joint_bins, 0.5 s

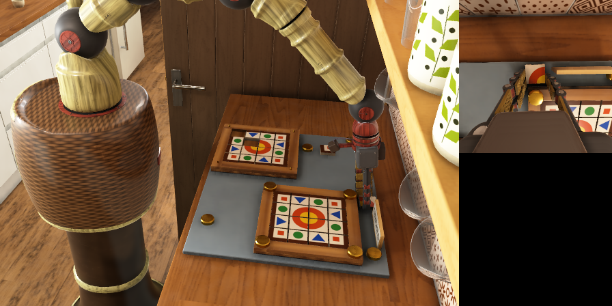R joints 13 51 28 57 1 35 -5, 779 -170 38, 15 -3 -99, -15 -99 0, 45. Torso joints 417. Base. Camera 385 -1160 843, 2 83 -55, 100 -2 0

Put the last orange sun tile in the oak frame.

128 114 135 140 129 112 126 68 128 128 128 128
